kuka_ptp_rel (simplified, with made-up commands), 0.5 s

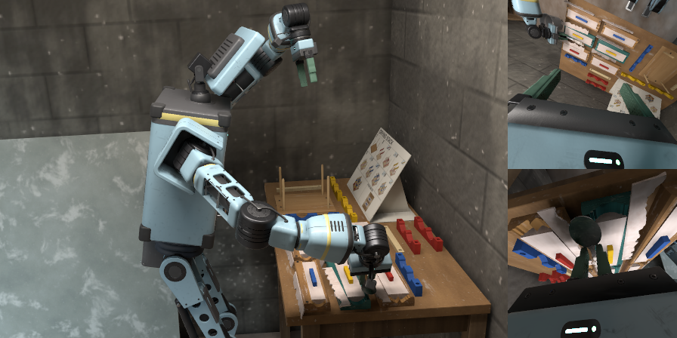R joints 67 59 -63 66 108 -77 -94, 493 -422 66, 3 53 -85, -100 -1 -5, 15. L joints 142 -1 -74 61 118 -103 83, 383 -82 589, 14 -25 -96, -13 96 -27, 110. Torso joints 502. Base. Camera 159 -1777 877, 2 95 -32, 100 -4 -5

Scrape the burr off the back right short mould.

R: PTP_REL {A1 -4.78, A2 8.03, A3 0.32, A4 11.94, A5 2.28, A6 2.26, A7 3.83}
R: GRIP(0.0)
L: PTP_REL {A1 0.09, A2 -0.05, A3 0.02, A4 -0.13, A5 -0.02, A6 -0.06, A7 -0.05}
